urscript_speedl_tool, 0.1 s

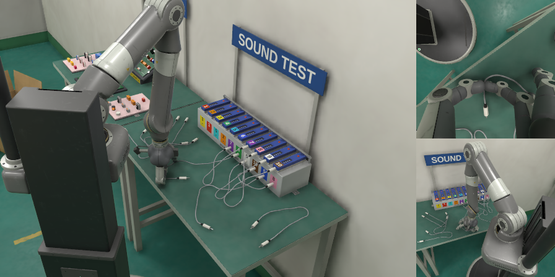R -160 1105 1335, 1 100 8, 9 -8 99, 0, tips 0 -13 159, 30 104 172, 0 6 162, -30 107 170. Base. Camera 1912, 1 57 82, 100 -1 0

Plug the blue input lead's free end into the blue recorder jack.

speedl(in_tool([0.000, 0.000, 0.000, 0.00, 0.00, 0.00]), a=5)
rq_move(239)
set_thumb([0.000, -0.031, 0.000])
set_index([0.000, 0.080, -0.062])
set_middle([0.000, 0.060, -0.001])
set_ring([0.000, 0.054, -0.040])
set_base([0.000, 0.000, 0.00])
